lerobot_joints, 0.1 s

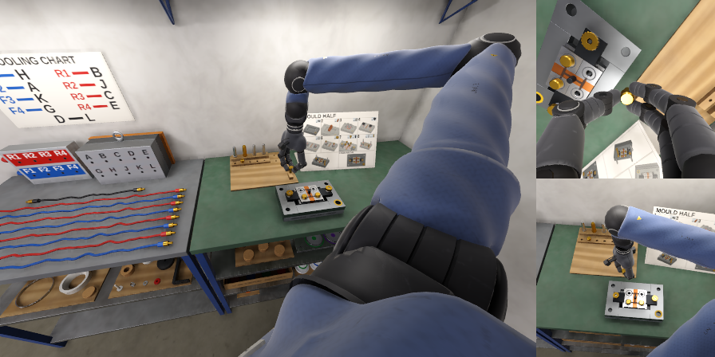R joints -8 106 10 127 -84 11 132, 501 -577 137, 1 -4 -100, 100 -3 1, 8, tips 0 -17 176, 15 14 177, -15 12 177. Torso joints 664. Base. Head -44 40. Camera 115 -69 609, 55 -52 -65, -69 -72 0
{"j1.pos": -7.7, "j2.pos": 105.8, "j3.pos": 10.4, "j4.pos": 126.6, "j5.pos": -83.6, "j6.pos": 11.5, "j7.pos": 131.7, "grip.pos": 5, "thumb_x.pos": 0.0, "thumb_y.pos": -17.4, "thumb_z.pos": 176.0, "index_x.pos": 15.2, "index_y.pos": 14.3, "index_z.pos": 176.9, "middle_x.pos": -15.2, "middle_y.pos": 12.0, "middle_z.pos": 176.8, "t1.pos": 664.1, "forward.pos": 0.0, "left.pos": 0.0, "turn_left.pos": 0.0, "pan.pos": -43.6, "tilt.pos": 40.1}

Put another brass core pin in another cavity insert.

{"j1.pos": -0.4, "j2.pos": 106.4, "j3.pos": 2.9, "j4.pos": 128.3, "j5.pos": -83.6, "j6.pos": 12.3, "j7.pos": 131.7, "grip.pos": 0, "thumb_x.pos": 0.0, "thumb_y.pos": 9.3, "thumb_z.pos": 163.1, "index_x.pos": 15.2, "index_y.pos": -5.2, "index_z.pos": 168.4, "middle_x.pos": -15.2, "middle_y.pos": -7.9, "middle_z.pos": 166.9, "t1.pos": 662.9, "forward.pos": 0.0, "left.pos": -0.1, "turn_left.pos": 0.0, "pan.pos": -43.5, "tilt.pos": 40.1}
